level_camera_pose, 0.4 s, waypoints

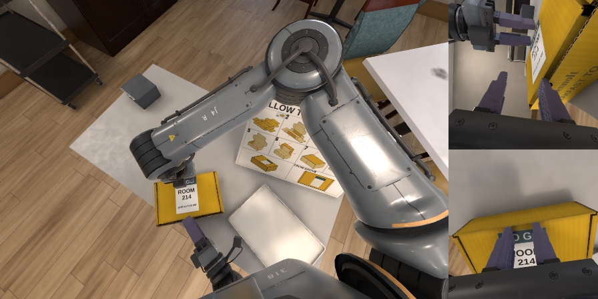R -137 590 120, 0 100 0, 98 0 20, 30. L -108 574 -23, -61 12 78, 3 99 -13, 49. Base. Head -20 69. Camera 1486, 0 93 36, 100 0 0
R466648280500600500598500520030 L473643244439512578503599487049 B500500500 E500500

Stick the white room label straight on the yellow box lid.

R466650280500600500598500520030 L473644244439512578503599486050
